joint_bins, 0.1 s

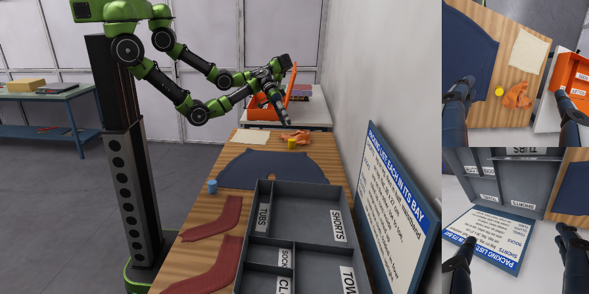R joints -25 35 81 -74 -102 -86, 700 -135 422, 45 -40 -79, 4 90 -43, 126, tips 0 -75 146, 12 74 147, -12 74 147. L joints 10 47 62 -60 -103 -116, 661 460 399, -20 26 -94, -8 96 28, 126, tips 0 75 145, 12 -74 147, -12 -74 147. Torso joints 800. Base. Camera 600 -1302 849, -15 89 -42, 99 14 -5

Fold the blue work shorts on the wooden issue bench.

128 128 129 128 128 128 255 128 128 128 128 128 128 128 128 128 128 128 129 128 128 128 255 128 128 128 128 128 128 128 128 128 128 140 149 126
